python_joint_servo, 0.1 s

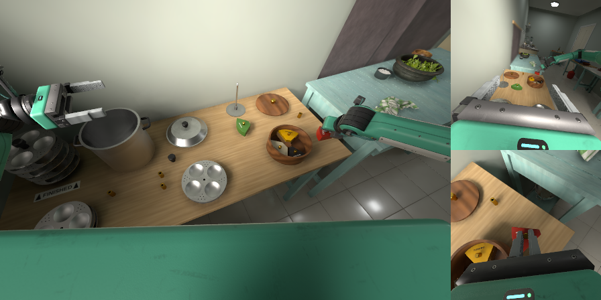R joints 75 74 -95 113 -139 61 77, 586 -460 105, 54 -22 -81, -37 -93 0, 12. L joints 0 56 18 119 130 -59 127, 487 316 363, 37 -92 -7, -93 -37 -1, 110. Torso joints 619. Camera 125 -2 639, 57 -1 -82, -3 -100 0
right.servo_j([1.307, 1.300, -1.666, 1.978, -2.418, 1.064, 1.350])
right.gripper.move(0.012)
left.servo_j([0.005, 0.983, 0.311, 2.074, 2.267, -1.036, 2.225])
left.gripper.move(0.110)
torso.move(0.619)

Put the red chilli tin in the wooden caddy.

right.servo_j([1.319, 1.201, -1.625, 2.024, -2.423, 1.266, 1.515])
right.gripper.move(0.000)
